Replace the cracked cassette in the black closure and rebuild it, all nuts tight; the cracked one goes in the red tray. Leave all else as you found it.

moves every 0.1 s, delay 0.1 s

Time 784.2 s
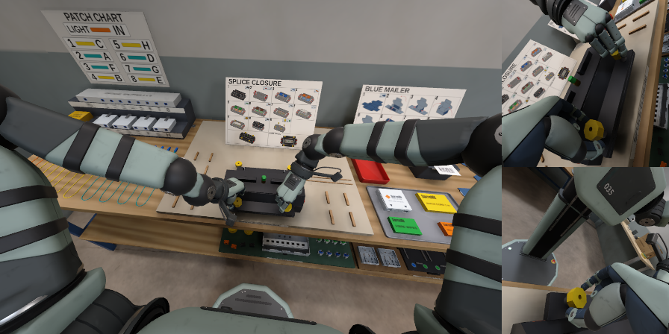C550 R527621313500600500443500418021t513516604i512562605m506536562r491533555e572533285 L487622316499600500456499410020t513484605i512438605m506463562r492466555e431523286 E506549

R501499499500463500500 L501500498500462499500
R499499499500468500500 L500500498500468499500
R499499499500481500500 L500499499500481500500
L501499499500492500500
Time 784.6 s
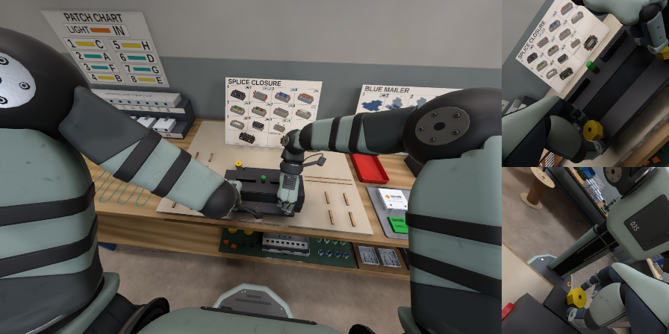C550 R528621313500600500483500401021t513516604i512562605m506536562r491533555e555531286 L487622316500600500498500400020t513484605i512438605m506463562r492466555e452518283 E506549

hold
R500500499
hold
hold
hold
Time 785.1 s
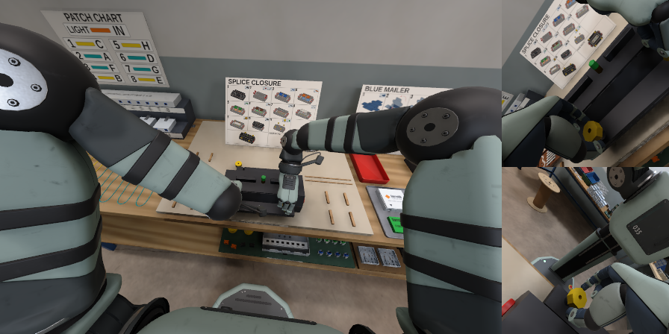C550 R528622313500600500483500401021t513516604i512562605m506536562r491533555e555531286 L487622316500600500500500400020t513484605i512438605m506463562r492466555e453518283 E506549

R500500498
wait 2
Lt500499500
Rt500503500i500496500 Lt500496500i501504500
R499500499t500504500i500495500 L499499499500501500500t500495500i501505500
Rt500504500i500495500 Lt500495500i500505500
